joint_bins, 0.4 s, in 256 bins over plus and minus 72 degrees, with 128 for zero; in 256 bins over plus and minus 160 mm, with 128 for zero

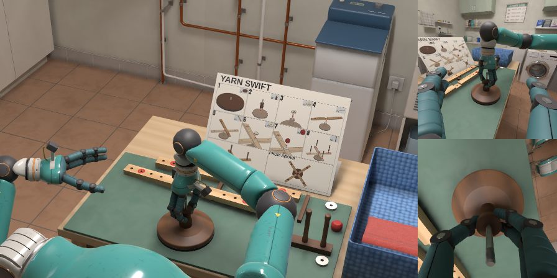R joints 108 22 -64 71 -97 97 90, 523 68 75, -1 1 -100, -94 33 1, 18, tips 0 -18 145, 12 18 147, -12 17 146. L joints 28 37 40 121 -68 81 -126, 429 267 231, 43 -90 -7, -90 -43 0, 126, tips 0 75 145, 12 -74 147, -12 -74 147. Torso joints 415. Base. Camera -694 -413 1225, 78 27 -57, 34 -94 2

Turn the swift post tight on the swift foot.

127 128 129 128 127 129 158 6 128 128 128 128 128 128 128 128 128 128 128 128 128 128 128 128 255 128 128 128 128 128 128 128 128 128 128 128 128 128
